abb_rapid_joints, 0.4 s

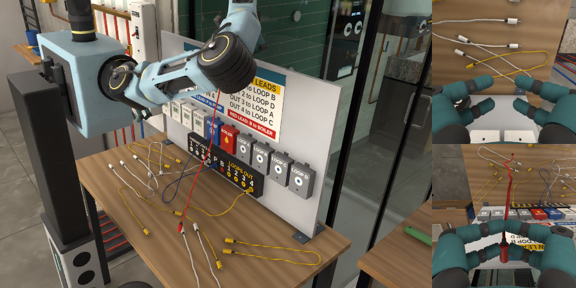R joints 142 68 -102 108 120 -115 -43, 365 -302 622, 4 1 -100, 1 100 1, 0, tips 19 -5 108, 19 6 108, -19 11 107, -19 -11 107. L joints 30 81 -60 121 66 -68 -48, 353 337 203, 3 0 -100, 0 100 0, 24, tips 19 20 109, 19 -20 109, -19 -20 109, -19 20 109. Torso joints 923. Base. Camera -283 -987 884, 55 68 -49, 78 -63 1
T_ROB_R: MoveAbsJ [141.6,67.6,-101.7,108.5,120.1,-115.3,-43.5], vmax, fine, tool0;
T_ROB_R: g_MoveTo 0.0;
T_ROB_R: Set_thumb [18.6,-4.5,108.4];
T_ROB_R: Set_index [18.6,6.4,108.3];
T_ROB_R: Set_middle [-18.6,11.2,107.2];
T_ROB_R: Set_ring [-18.6,-11.0,107.1];
T_ROB_L: MoveAbsJ [30.1,81.3,-59.9,120.8,65.8,-67.7,-48.1], vmax, fine, tool0;
T_ROB_L: g_MoveTo 24.3;
T_ROB_L: Set_thumb [18.6,20.3,109.2];
T_ROB_L: Set_index [18.6,-20.2,109.0];
T_ROB_L: Set_middle [-18.6,-20.1,109.0];
T_ROB_L: Set_ring [-18.6,20.1,108.9];
Set_torso [923.0];
Set_base [0.0,0.0,0.0];

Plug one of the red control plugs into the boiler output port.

T_ROB_R: MoveAbsJ [142.7,67.2,-102.6,108.1,120.5,-115.4,-43.6], vmax, fine, tool0;
T_ROB_R: Set_thumb [18.6,8.4,96.6];
T_ROB_R: Set_index [18.6,-12.4,90.3];
T_ROB_R: Set_middle [-18.6,-6.0,92.8];
T_ROB_R: Set_ring [-18.6,6.5,91.9];
T_ROB_L: MoveAbsJ [30.1,81.4,-59.9,120.9,65.9,-67.7,-48.1], vmax, fine, tool0;
T_ROB_L: g_MoveTo 24.4;
T_ROB_L: Set_thumb [18.6,20.9,109.3];
T_ROB_L: Set_index [18.6,-20.9,109.1];
T_ROB_L: Set_middle [-18.6,-20.6,109.1];
T_ROB_L: Set_ring [-18.6,20.7,109.0];
Set_base [-0.1,0.0,0.0];
